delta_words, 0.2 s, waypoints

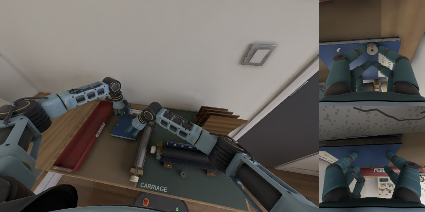R -154 540 337, -57 81 16, -26 0 -96, 60, tips 19 -38 131, 19 38 131, -19 38 131, -19 -38 131. L -218 546 436, 8 100 -2, 28 0 96, 23, tips 18 20 131, 19 -19 131, -19 -7 127, -19 8 127. Base. Camera 585, 0 74 68, 100 0 0

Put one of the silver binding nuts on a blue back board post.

R right 1 down 8 away 1 tipaway 0 open 5t501497500i500503500m500500500r500499500 L down 1 away 1 tipaway 0 open 8t500504499i500496500m500496500r500504500 B500500500
